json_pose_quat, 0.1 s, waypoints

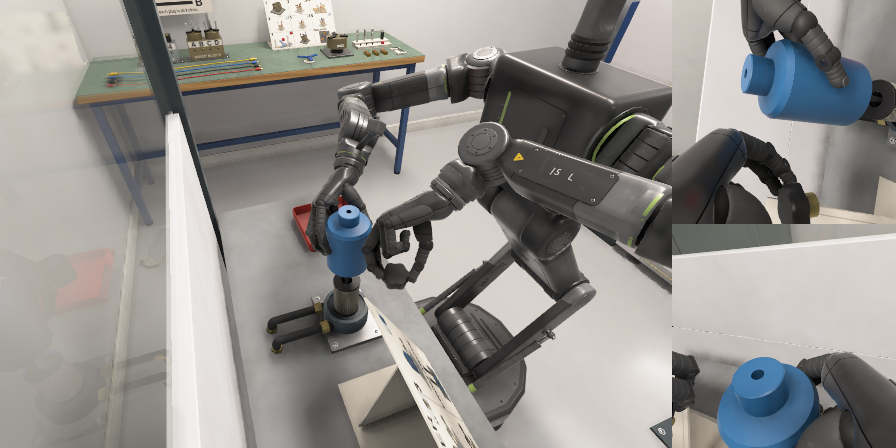R 495 72 245, -9 72 -69, 99 12 -1, 74, tips 15 3 125, 24 92 126, 6 92 125, -10 43 56, -22 42 51. L 460 191 273, 29 46 -84, -84 54 0, 35, tips 14 -20 124, 24 -70 125, 6 -71 125, -10 -43 56, -22 -42 51. Base. Camera 680 515 709, -26 -70 -66, -94 34 0
{"right": {"position": [0.495, 0.072, 0.245], "rotation": [0.294, -0.613, -0.686, -0.258], "gripper": 0.074, "thumb": [0.015, 0.003, 0.125], "index": [0.024, 0.092, 0.126], "middle": [0.006, 0.092, 0.125], "ring": [-0.010, 0.043, 0.056], "little": [-0.022, 0.042, 0.051]}, "left": {"position": [0.460, 0.191, 0.273], "rotation": [0.250, -0.461, 0.840, 0.137], "gripper": 0.035, "thumb": [0.014, -0.020, 0.124], "index": [0.024, -0.070, 0.125], "middle": [0.006, -0.071, 0.125], "ring": [-0.010, -0.043, 0.056], "little": [-0.022, -0.042, 0.051]}, "base": [0.000, 0.000, 0.000]}

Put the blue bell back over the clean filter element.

{"right": {"position": [0.494, 0.072, 0.211], "rotation": [0.289, -0.618, -0.684, -0.259], "gripper": 0.060, "thumb": [0.018, 0.037, 0.121], "index": [0.023, 0.074, 0.126], "middle": [0.006, 0.076, 0.123], "ring": [-0.011, 0.042, 0.056], "little": [-0.021, 0.042, 0.051]}, "left": {"rotation": [0.246, -0.465, 0.840, 0.134], "gripper": 0.021, "thumb": [0.018, -0.052, 0.114], "index": [0.022, -0.054, 0.120], "middle": [0.006, -0.056, 0.120]}}
